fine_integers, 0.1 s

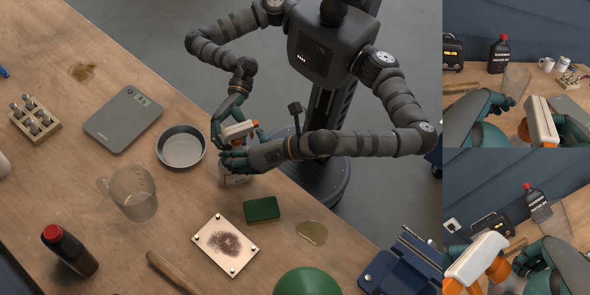R 503 44 184, 42 83 -37, 89 -45 2, 26, tips 15 26 124, 21 65 125, 4 69 125, -13 73 122, -27 64 110. L 505 69 213, -12 -78 -62, -99 15 0, 96, tips 15 12 123, 21 -106 124, 4 -106 125, -13 -107 122, -28 -104 102. Camera 957 468 1232, -35 -37 -86, -69 72 -3
50324,4364,18383,-18748,-11697,-12834,2575,1532,2599,12388,2140,6462,12478,398,6886,12505,-1284,7255,12178,-2746,6398,10954,50511,6931,21324,15309,-17798,7466,9600,1505,1201,12308,2110,-10567,12423,401,-10620,12530,-1255,-10690,12154,-2815,-10437,10222

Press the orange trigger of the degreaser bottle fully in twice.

50399,4327,18060,-18799,-11581,-12712,1084,2000,6581,10576,2021,4360,11669,409,5581,12074,-1249,6528,12022,-2741,6393,10955,50563,6947,21281,15311,-17800,7462,9600,1504,1201,12308,2110,-10566,12423,401,-10620,12530,-1255,-10691,12154,-2815,-10436,10223
